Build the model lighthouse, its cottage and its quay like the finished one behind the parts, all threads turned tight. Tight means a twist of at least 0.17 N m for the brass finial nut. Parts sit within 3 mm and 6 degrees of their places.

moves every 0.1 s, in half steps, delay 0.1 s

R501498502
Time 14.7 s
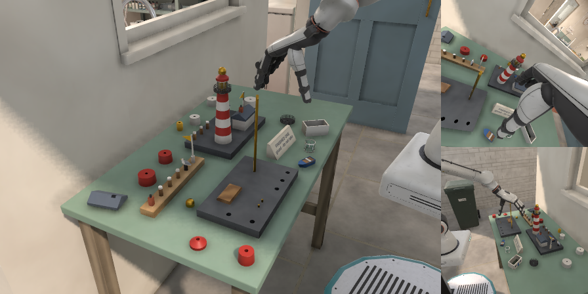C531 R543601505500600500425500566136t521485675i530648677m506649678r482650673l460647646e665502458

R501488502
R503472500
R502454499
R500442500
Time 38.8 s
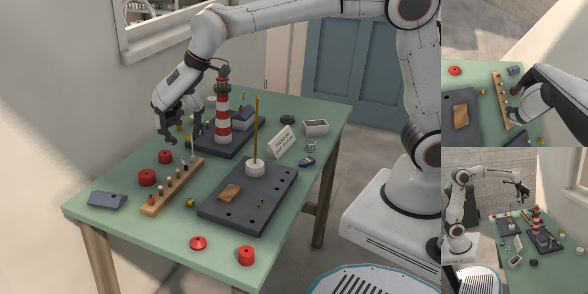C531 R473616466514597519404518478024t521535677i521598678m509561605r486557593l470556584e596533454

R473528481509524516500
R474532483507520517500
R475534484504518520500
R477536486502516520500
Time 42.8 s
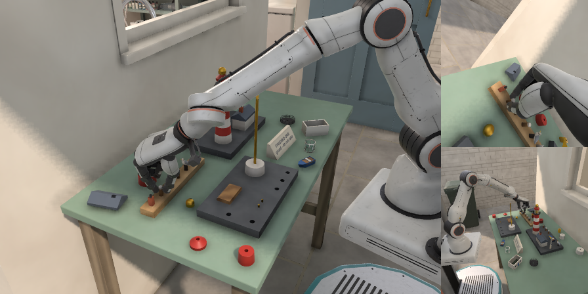C531 R455651457497598520401495509000t521548677i523579680m509561605r486557593l470556584e582540448

Rt502510496i502490495m500499495r500500496l501500496
Rt502510497r500500496
Rt502511497i502489496m500500495r500500496l501501496
Rm500500495r500500496l501501496
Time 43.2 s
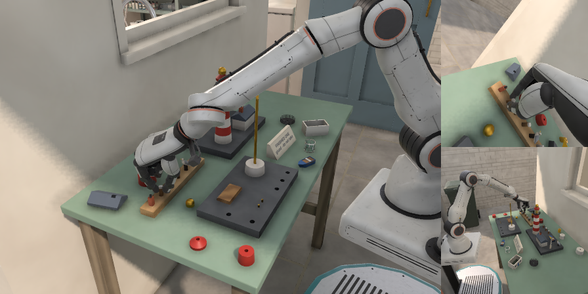C531 R455651457497598520401495509000t521549676i523577678m509561601r486557590l470556581e582540448

Rr500500496
Rt501510498m500500496r500501496l500501497
Rm500500496r499501496l500501497
R503486500
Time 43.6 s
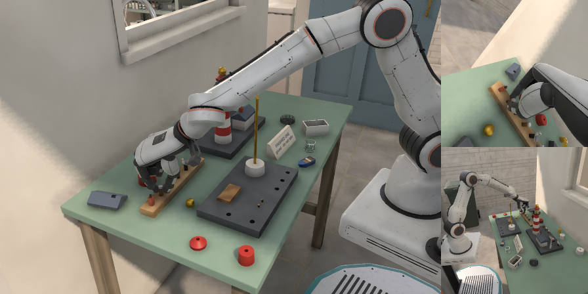C531 R455651457497598520401495509000t521549676i523577678m509561596r486557585l470557577e582540448

R503464500m500501496r499501497l500501497
R504438499500506500500
R509418498500518500500
R516420494500526500500m500502498r500502498l500501499
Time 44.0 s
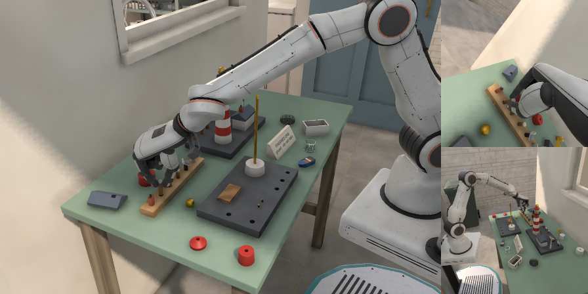C531 R456644457498598520401495511000t521549677i523577678m509562591r486558581l469559573e585539448

R523434490502532499500
R528454489502538499500
R529464488502538499500
R532476488502538499500
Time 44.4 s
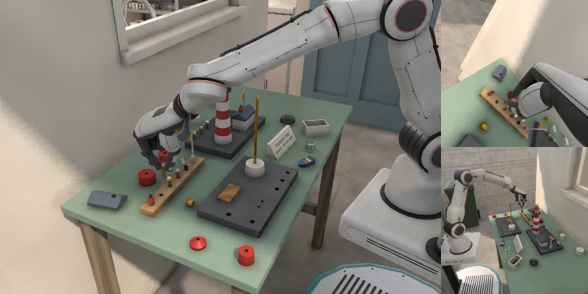C531 R460630455502598520406495534000t521549677i523578678m509564589r486560580l469560572e590536446

R533482489502538499500
R535488488502540499500
R535490488503538497500
R535494488503538497500
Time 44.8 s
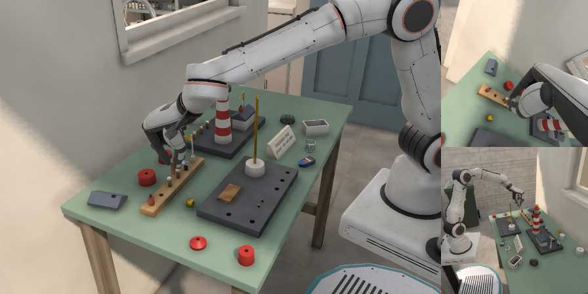C531 R467626452507598518420495559000t521549677i523578678m509564589r486560579l469560572e590536443

R536496487500538497500
R539498490500538497500
R536498492502538499500
R537498494502540499500
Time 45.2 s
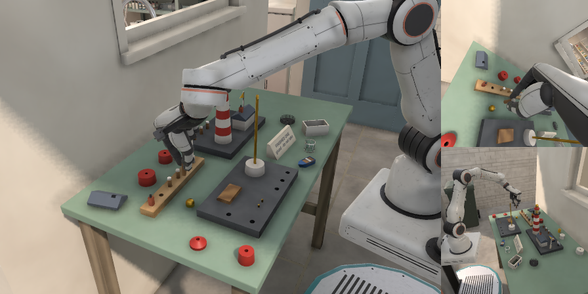C531 R475625450512598515439495579000t521549677i523578678m509564589r486560579l469560572e589537440

R539498495500538497500
R538498498500538497500
R540500500500538497500
R540500500500538497500
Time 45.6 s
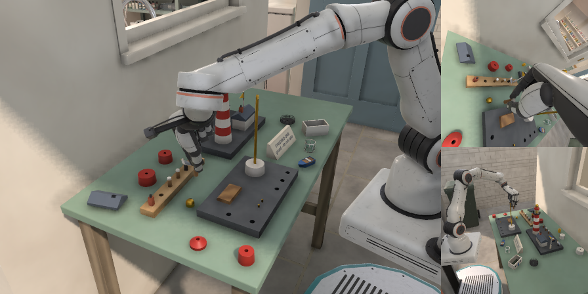C531 R483625448516598511464495593000t521549677i523578678m509564589r486560579l469560572e586538438

R540498503500540497500t502511497i501490497r500501500
R540498503500540497500
R539500505500538497500
R541500507502538499500
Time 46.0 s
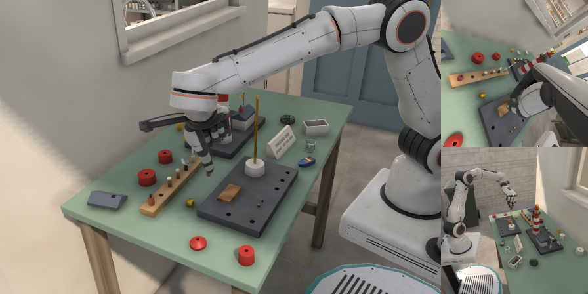C531 R491625448519598505492496600000t521550677i523578679m509564589r486561580l469560572e584540438

R541498507502538499500
R539498505500538497500
R541500507500538497500
R540500510500540497500
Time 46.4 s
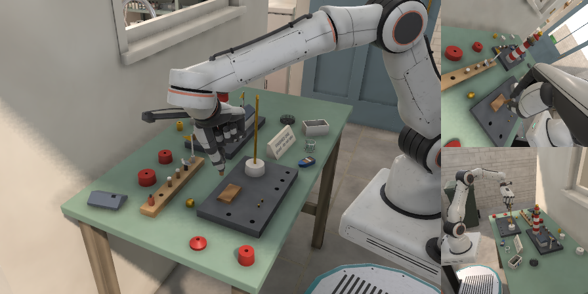C531 R499624448519598500520496598000t521550677i523578679m509564589r486561580l469560572e583540439

R540500510500538497500
R539500508500538497500
R540500510500538497500
R540498512500538497500
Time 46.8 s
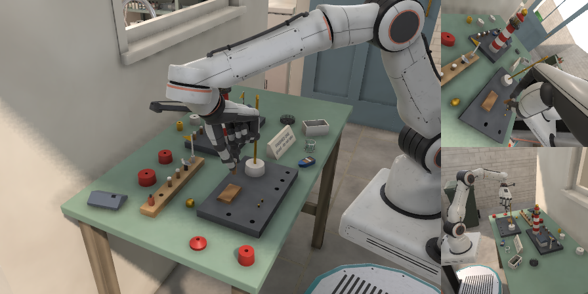C531 R508625449519598494547496588000t521550677i523578679m509564589r486561580l469560572e583540441

R542498511499538498500
R542500511500538500500
R540500510502538499500
R540500510500538497500
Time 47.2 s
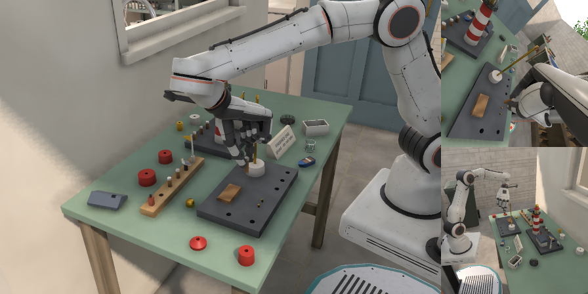C531 R516625451516598489570496571000t521550677i523578679m509564589r486561580l469560572e585538444

R540498512499538498500
R540498512499538498500
R540498512499538498500
R540500512502536499500
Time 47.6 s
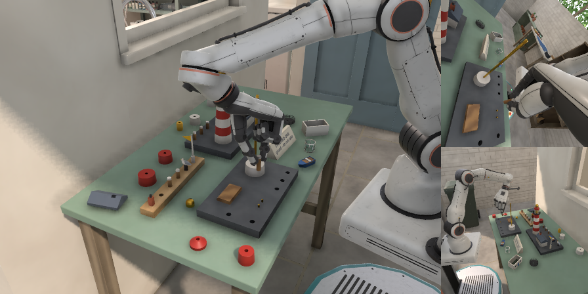C531 R524625453513598484588496548000t521550677i523578679m509564589r486561580l469560572e589536448

R540500512502538499500
R540498512499538498500
R539498514499538498500
R540498515499536498500
